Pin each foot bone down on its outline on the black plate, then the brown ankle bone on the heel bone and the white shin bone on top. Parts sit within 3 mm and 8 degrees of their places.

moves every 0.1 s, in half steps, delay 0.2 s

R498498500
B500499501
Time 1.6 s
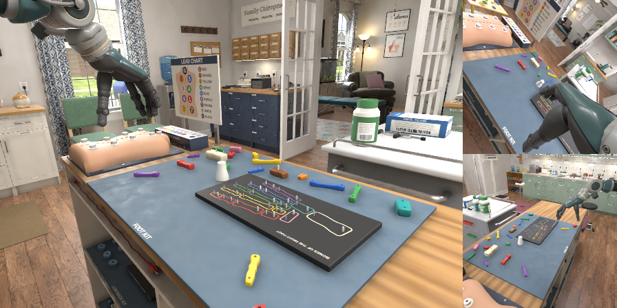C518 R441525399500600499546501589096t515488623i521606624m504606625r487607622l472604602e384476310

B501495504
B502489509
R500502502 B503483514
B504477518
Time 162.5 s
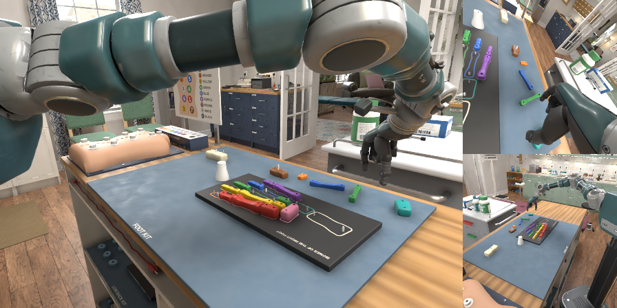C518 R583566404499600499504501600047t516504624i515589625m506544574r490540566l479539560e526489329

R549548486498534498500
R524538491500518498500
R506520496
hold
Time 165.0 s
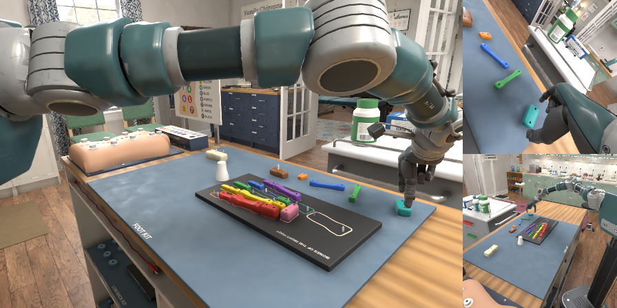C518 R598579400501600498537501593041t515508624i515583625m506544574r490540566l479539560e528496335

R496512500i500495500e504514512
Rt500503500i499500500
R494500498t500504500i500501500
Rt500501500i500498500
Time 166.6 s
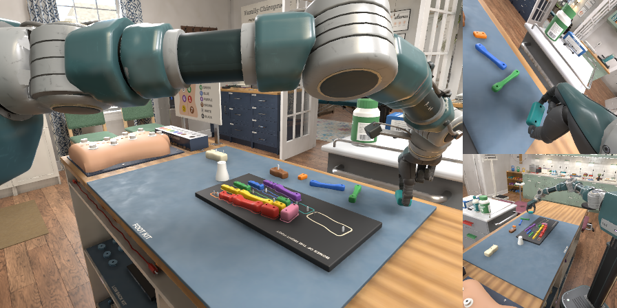C518 R598576401501600498543501590031t515514624i515576625m506544566r490540559l479540553e528497333

R486488511500534500500m500501498r499501499l500501499
R488496510500532500500
R486498507500530500500
R484498505500530500500r500501499
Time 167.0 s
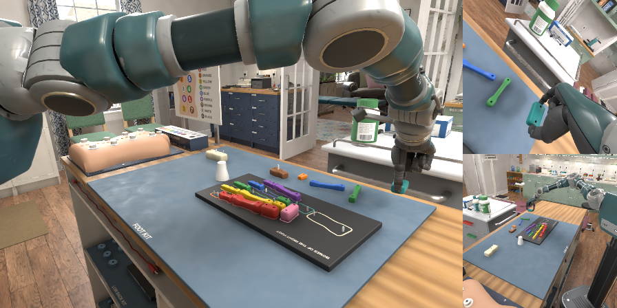C518 R595571403501600497563502578031t515514624i515576625m506544563r490541557l479541551e527488331

R484496505500532500500
R482496503502532500500e497482514
R480498501502532500500
R478498501500534500500
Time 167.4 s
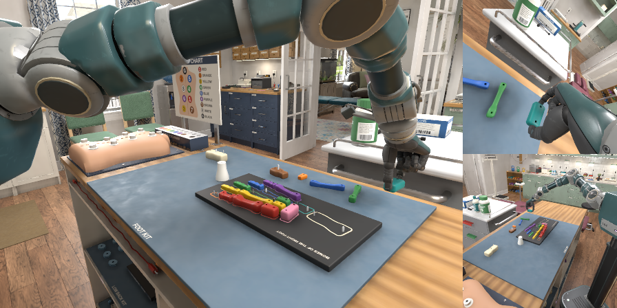C518 R593571405500600497579502562031t515514624i515576625m506545563r490542556l478541551e526481335

R476498499500536498500
R472498499500538498500
R466500497500544500500
R460500495500548500500
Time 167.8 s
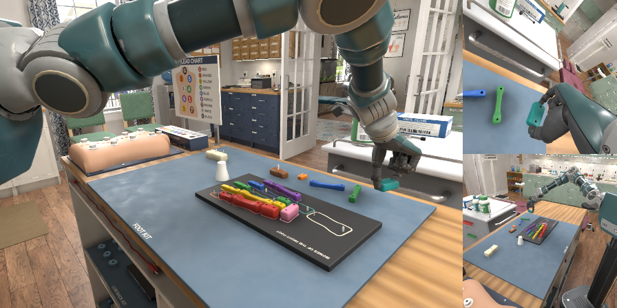C518 R588571405500600498592500540031t515514624i515576625m506545563r490542556l478541551e525477337

R450500492500552500500
R440498490500558500500
R432500489500562500500
R424500489500564500500
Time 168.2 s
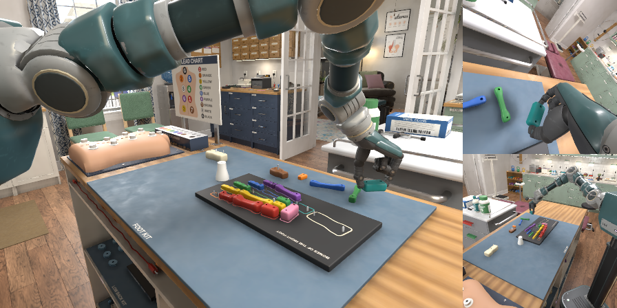C518 R581571404500600498600500509031t515514624i515576625m506545563r490542556l478541551e525477338

R414500489500564502500
R408500491500564502500
R402500492500564502500
R400502494500562502500
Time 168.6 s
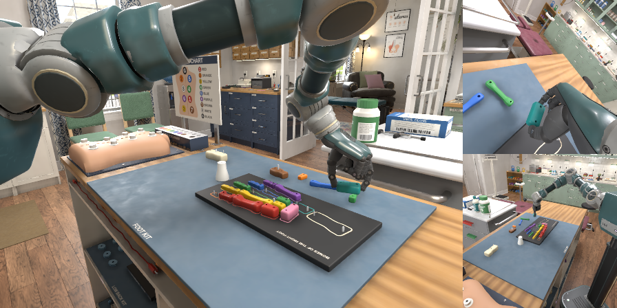C518 R565571402501600499593499463031t515514624i515576625m506545563r490542556l478541551e527480340

R404512498498556502500
R418522501498546502500
R446526502500530502500
R472524501500514502500
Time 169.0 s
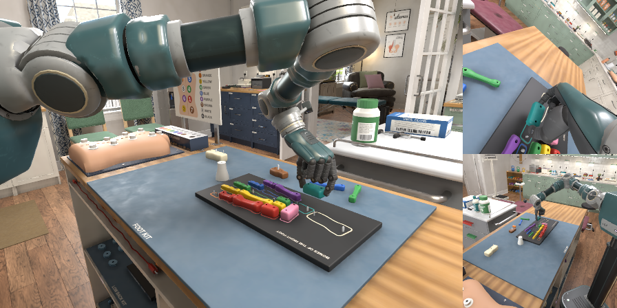C518 R543573402501600500564499423031t515514624i515576625m506545563r490542556l478541551e529489345

R488514498500506502500
hold
hold
hold
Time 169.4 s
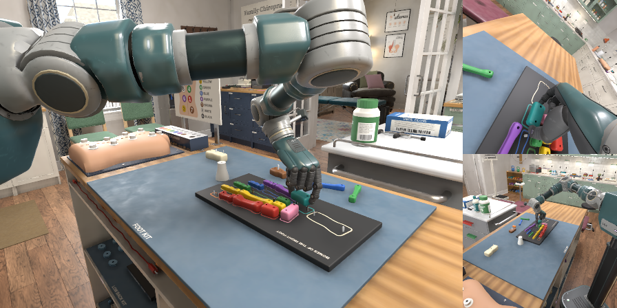C518 R538577402500600500555500417031t515514624i515576625m506545563r490542556l478541551e529495349

hold
hold
R500500498
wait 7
R498502498
R498504498500498498500
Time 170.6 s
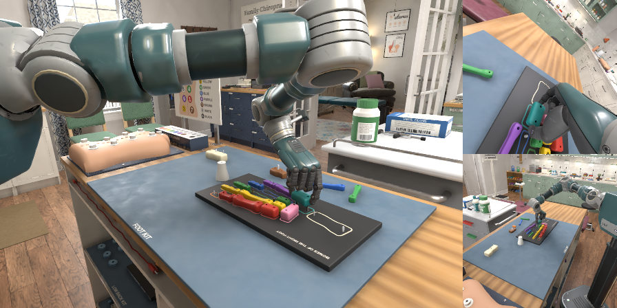C518 R538577402500600500555500417031t515514624i515576625m506545563r490542556l478541551e529495349

R498506498
R498508500
R498508500
R498508498
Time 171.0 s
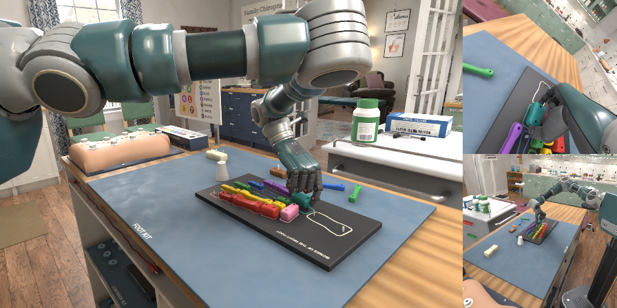C518 R538578402501600500556499417031t515514624i515576625m506545563r490542556l478541551e529495349

R498508498502500500500
R498506498
hold
hold
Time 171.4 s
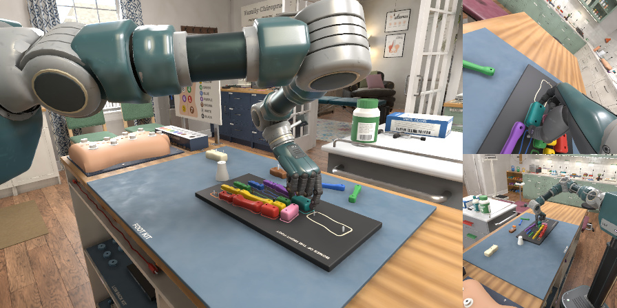C518 R538580402501600500556500417031t515514624i515576625m506545563r490542556l478541551e529496349

hold
R498500498t501507499i501493499
Rt500501500i500499500
Rt500499500i500501500
R496494500t500499500i500502500
R496482500t500498500i500502500
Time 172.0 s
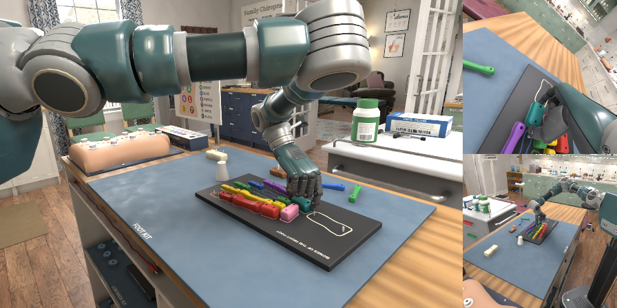C518 R538581402501600500556500417032t515514624i515577625m506545563r490542556l478541551e529496349

R496466502500498500500t500497500i500503500
R491456520500488500500t500496500i500506500m500499504r500500503l500500502
R486456546500478500500t500498500i500505500m500499506r500499504l500499503
R477472577500464500500m500500506r500497505l501498506
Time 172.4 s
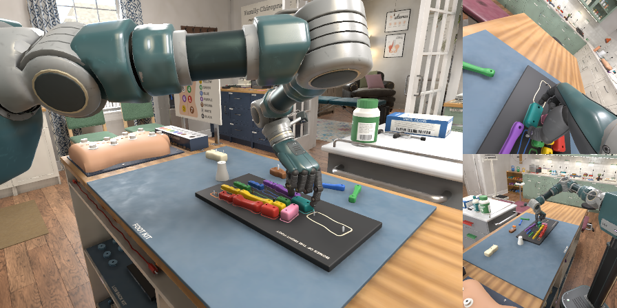C518 R538577403501600500557500418036t515511624i515579626m506545563r490542556l478541551e529495349

R468490603500452500500m500500506r500499505
R460500617500446500500m500500506r500500504l500500503
R454500618500446500500r500501503l500500502e477578577
R452500616500448498500r500500502l500500502e473558577
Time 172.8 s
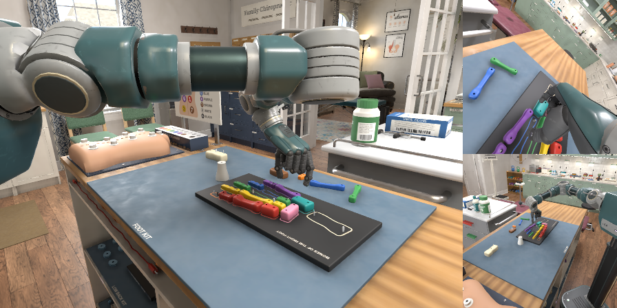C518 R534571418500600500576500435040t515509624i515584626m506544570r490540562l479540556e529506356

R450498614502448498500r500500502
R446500612502448498500
R442500612502450500500
R440500612502452500500
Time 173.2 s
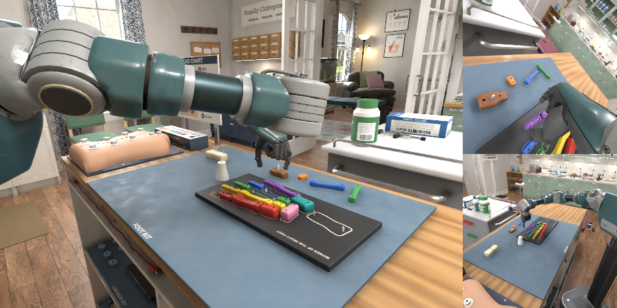C518 R524571444500600499595500469040t515509624i515584626m506544574r490540565l479540559e523520373

R436500610502452498500
R432498608502450498500
R430498605502452500500e451502566
R428498601502452500500
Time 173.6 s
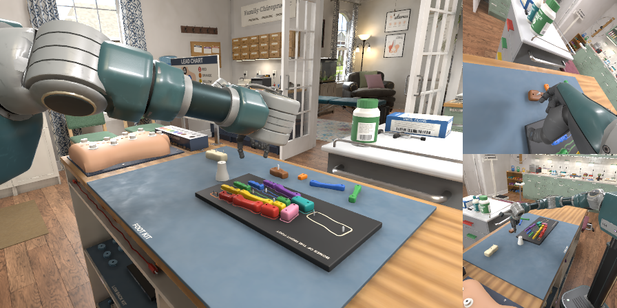C518 R512571469500600499600500505040t515509624i515584626m506544574r490540566l479540559e514526389

R424500601502452498500
R420500599502452498500
R420498595502454500500
R431498579502460500500
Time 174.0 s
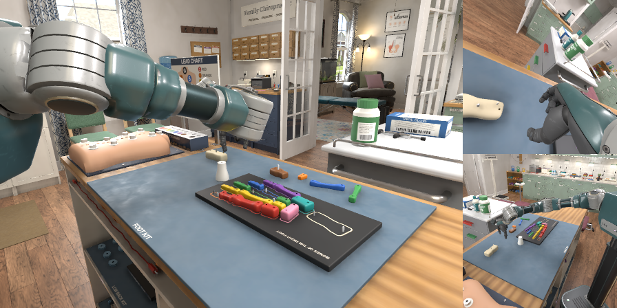C518 R497571492500600499592500539040t515509624i515584626m506544574r490540566l479540559e503527404

R444500560504470500500
R465502535504482500500
R483506513502492500500
R496508502
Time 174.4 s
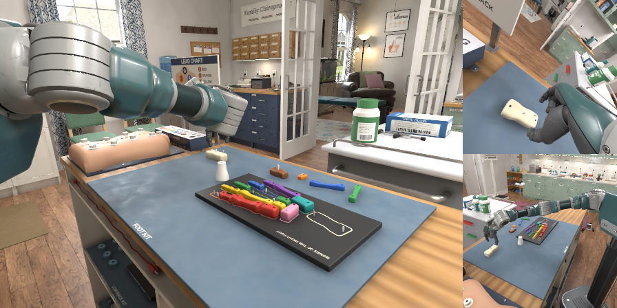C518 R482571510500600499577501564040t515509624i515584626m506544574r490540566l479540559e490526414

R500510498
R498506498
hold
hold
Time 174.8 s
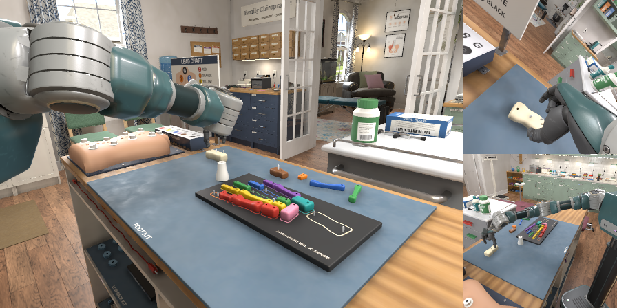C518 R481573512500600499574500567040t515509624i515584626m506544574r490540566l479540559e489527415

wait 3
R498498496
Re502494500
hold
hold
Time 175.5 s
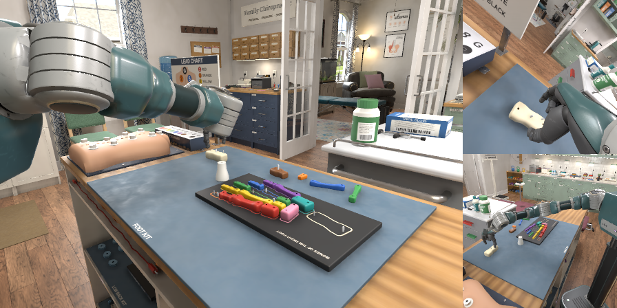C518 R480574512500600499574500567040t515509624i515584626m506544574r490540566l479540559e489527415

hold
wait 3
R498512496500498500500t500505500i500496500
R500528496
R500540498i500495500
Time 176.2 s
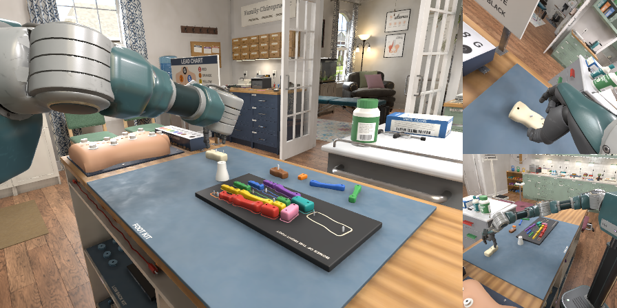C518 R480574512500600499574500567040t515509624i515584626m506544574r490540566l479540559e489526415

R498540498t500504500i500495500
R498528498i500495500
R498516496t500503500i500495500
R498506498t500504500i500495500
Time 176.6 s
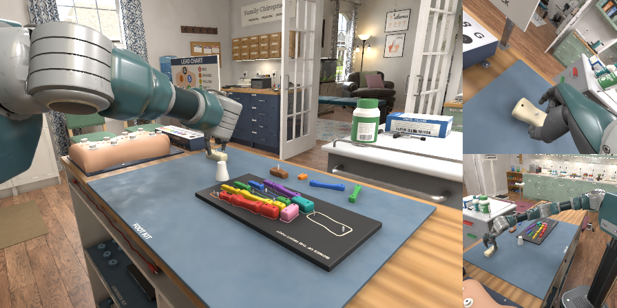C518 R481580512500600499574500568033t515514624i515580626m506544574r490540566l479540559e488529415

R498502498t500504500i500494500
Rt500504500i500494500
Rt500499500i500494500
Rt500503500i500496499
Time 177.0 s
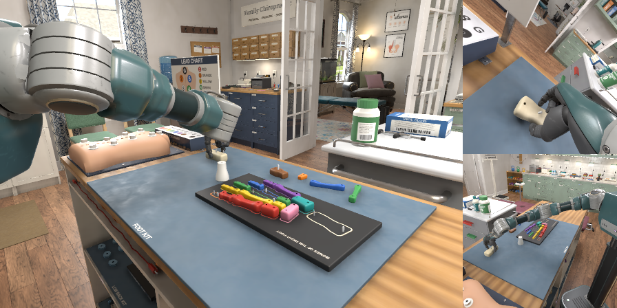C518 R481584512500600499574500567025t515518624i515573626m506544574r490540566l479540559e488530415

Rt500508499i501492498m500500498r500500498l500500499
Rt501514498i502488497m500500497r500500497l500500497
Rm500500497l501500497
Rt501514497i502487497m500500497r500500497
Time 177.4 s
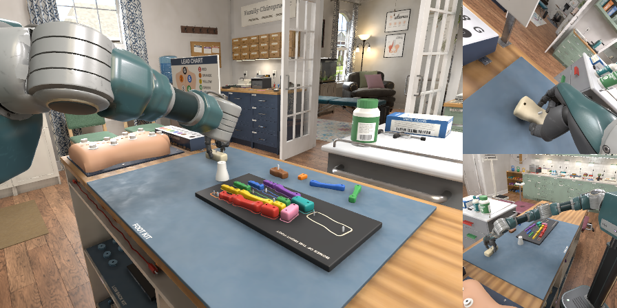C518 R481584512500600499574500567023t515519625i515570625m506544574r490540565l479540559e488530415

Rm500500497r500500497l501501498
R498494498i501486497m500500497l500500498
R498482496502498500500m500500497r500500497l500500498
R500464494502492500500m500500497l500500498
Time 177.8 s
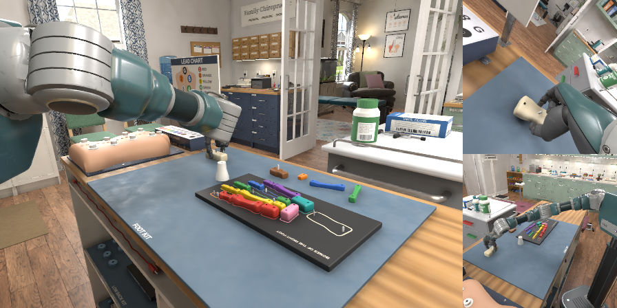C518 R481584512500600499574500567022t515520624i516570625m506544569r490540561l479540555e488530415

R509444484500478500500
R517430477500464500500m500500497r500501498l500501498
R521428465500450500500e572468455
R520434455500440500500
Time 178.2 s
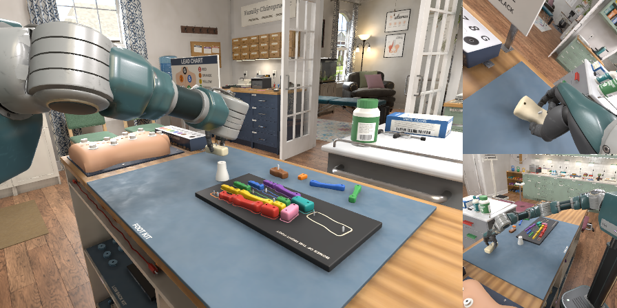C518 R482575510500600500566500575022t515520624i515570625m506544566r490540559l479540553e492528412

R520452447500436500500m500501499r499501499l500501499
R518472443500436500500
R516490437500438500500
R517496433500440502500r500501499
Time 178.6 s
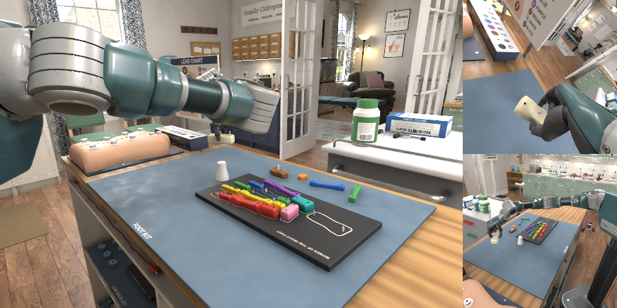C518 R487563500501600500527500596022t515520624i515570625m506544563r490542557l478541551e508522400

R519500429500442502500
R519500425500442502500
R519500421498444502500
R521498419498446500500
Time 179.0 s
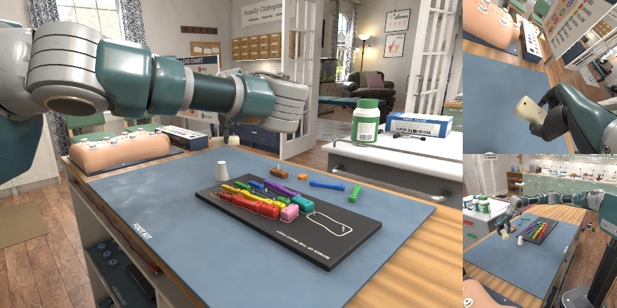C518 R490563488501600501488500599022t515520624i515570625m506545563r490542556l478542551e519519385

R521498417500448500500
R523498417500450502500
R527498413498450502500
R531500411498448502500
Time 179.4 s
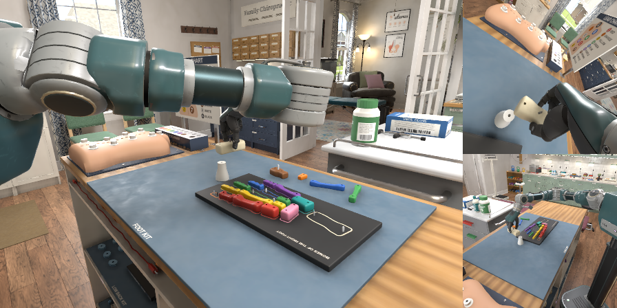C518 R496563468501600501446500584022t515520624i515570625m506545563r490542556l478542551e525514370

R536500407500448502500
R540498405500450500500
R544498402498450500500
R548500398498448500500
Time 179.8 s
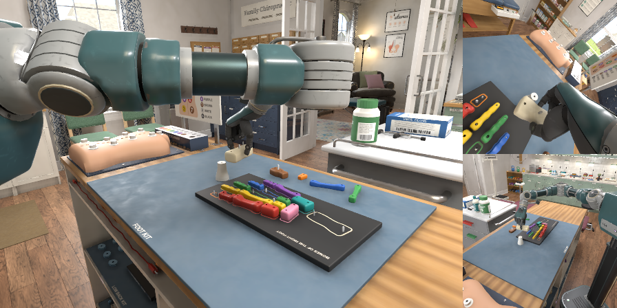C518 R503563449501600501419500558022t515520624i515570625m506545563r490542556l478542551e529506358

R556500398498448500500
R560500396498448500500
R564500396498448500500
R568500396498448500500e497480472
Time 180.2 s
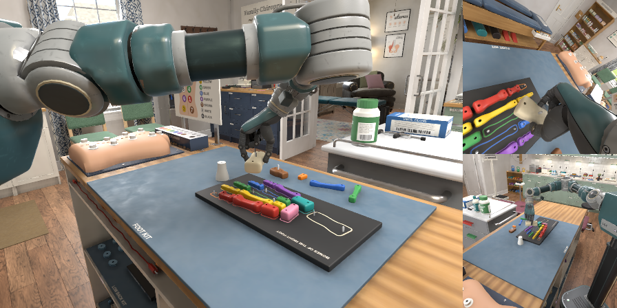C518 R512562430501600501404501528022t515520624i515570625m506545563r490542556l478542551e529495348

R572500397498448500500
R576502399498448500500
R578506403496450498500
R580512407496452498500
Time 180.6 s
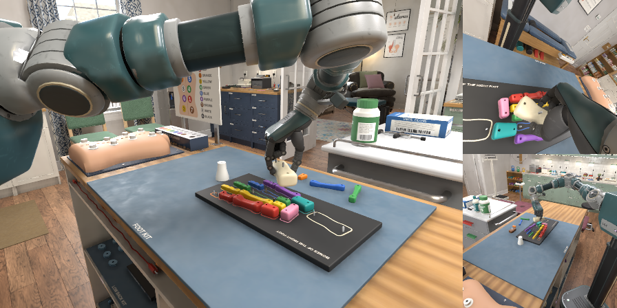C518 R529562406501600501401501484022t515520624i515570625m506545563r490542556l478542551e528488340

R571532423498458498500
R556550440498468498500
R531552465498482498500
R513540484498492498500
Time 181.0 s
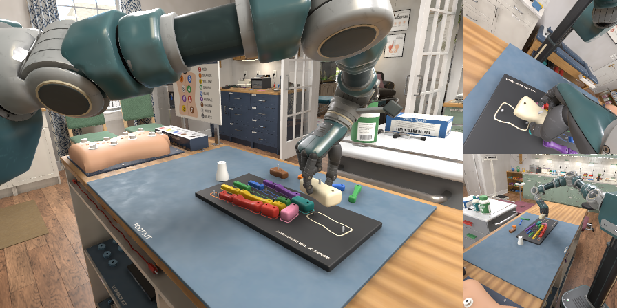C518 R544567388501600501412501453022t515520624i515570625m506545563r490542556l478542551e527485338

R502522494
R498506498498500500500
hold
hold
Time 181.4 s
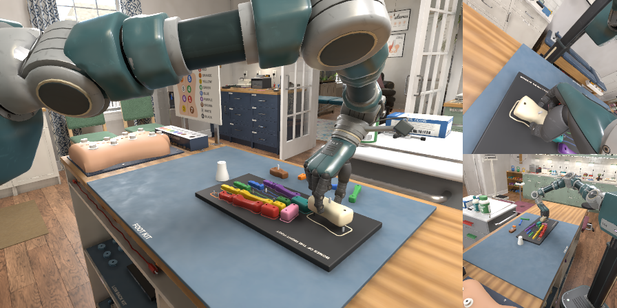C518 R548575384501600500415501448022t515520624i515570625m506545563r490542556l478542551e528488340

hold
hold
R498498498
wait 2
R498500498
R498502498500498500500
R498504498
R498506498
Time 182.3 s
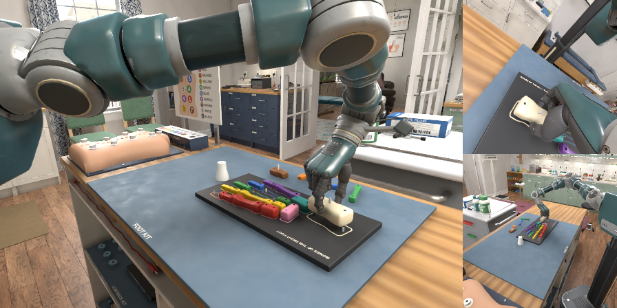C518 R548575384501600499415501448022t515520624i515570625m506545563r490542556l478542551e528488340

R498508498
R498508500
R498508500
R498508498
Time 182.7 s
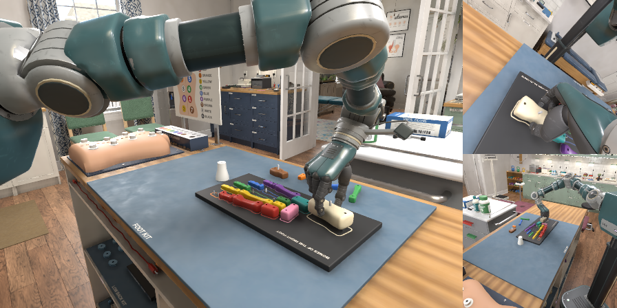C518 R548577384501600499415500447022t515520624i515570625m506545563r490542556l478542551e528489341

R498506498
hold
hold
hold
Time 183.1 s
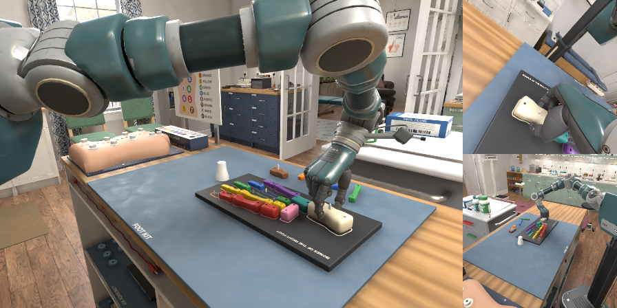C518 R548579384501600499415500447022t515520624i515570626m506545563r490542556l478542551e528490342

R498500498t500507499i501493499
Rt500501500i500499500
Rt500499500i500501500
R498496500t500498500i500501500
R496486500t500498500i500502500
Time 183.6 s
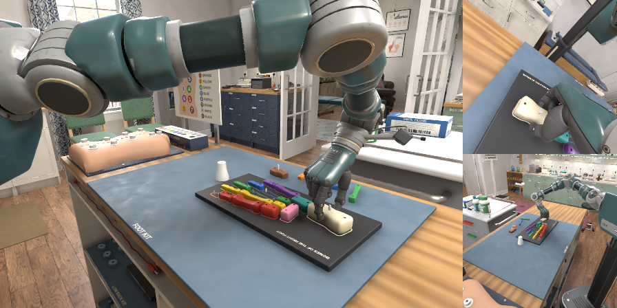C518 R548579384501600499415500447024t515519624i515572626m506545563r490542556l478542551e528490342

R494478500500502498500t500497500i500502500
R490472506500510500500t500497500i500504500m500500501
R481472517500522500500t500499500i500504500m500499505r500498503l500500503
R473482535502538500500m500500506r500498506l501498505
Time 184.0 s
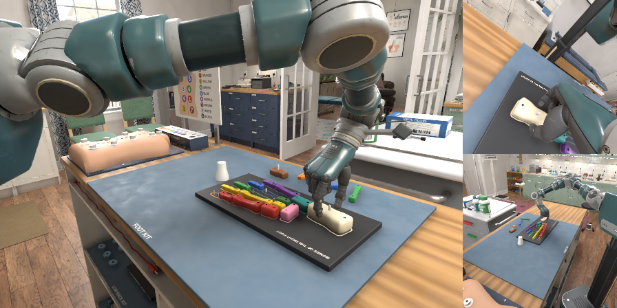C518 R547576384501600499414501448028t515517624i515574626m506545563r490542556l478542551e528489341

R466494549502550502500m500500506r500498505l500499503
R468498557500558502500m500500506l501498505
R472498561500560500500m500499505r500500502
R476498561502560500500r500500502
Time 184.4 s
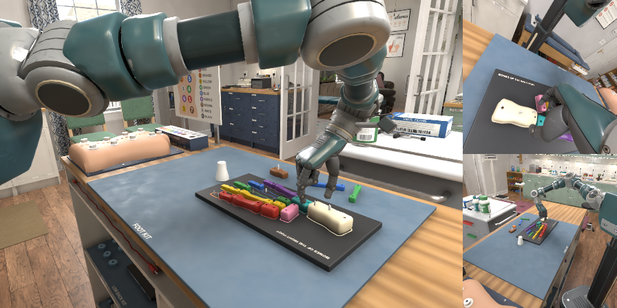C518 R542573393501600499403501477030t515516624i515577626m506544570r490540561l478540555e528488340

R482498563502560502500r500500502l500500502
R490498564502560502500r500500502
R496498564502562500500r500500502
R502498562502562500500r500500502
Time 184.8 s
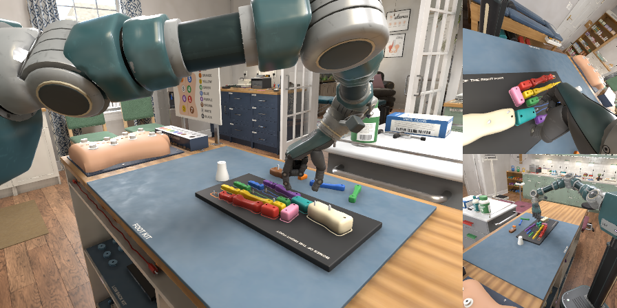C518 R538573407500600499402500522029t515516624i515578626m506543574r490540564l479539559e528489340

R508498560502560500500
R514498557502560500500
R520498553500560500500
R526498549500560498500
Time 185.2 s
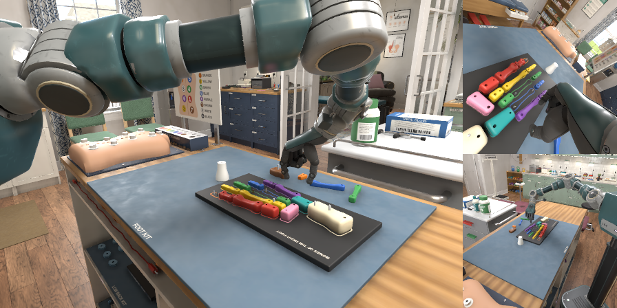C518 R539573421500600500422500563029t515516624i515578626m506543574r490540566l478539560e528490341

R530498545500560498500
R533498537502558498500
R533498531502556498500
R533498525500554498500
